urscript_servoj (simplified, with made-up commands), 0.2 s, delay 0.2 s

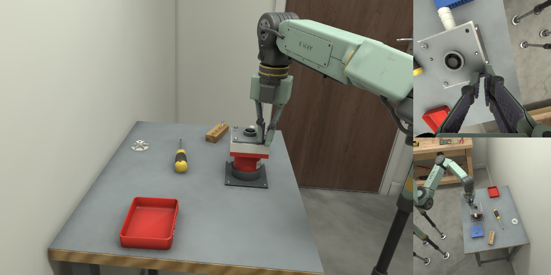R joints -53 111 71 122 62 94 44, 583 -90 139, 0 0 -100, -88 47 0, 7. Torso joints 584. Base. Camera 804 616 473, -10 -90 -43, -99 9 4
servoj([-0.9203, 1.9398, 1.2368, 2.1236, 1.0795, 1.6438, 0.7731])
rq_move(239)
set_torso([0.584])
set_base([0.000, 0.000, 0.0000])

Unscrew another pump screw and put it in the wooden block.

servoj([-0.9276, 1.9535, 1.2329, 2.1392, 1.0666, 1.6306, -0.2034])
rq_move(244)
set_base([0.000, 0.000, -0.0001])
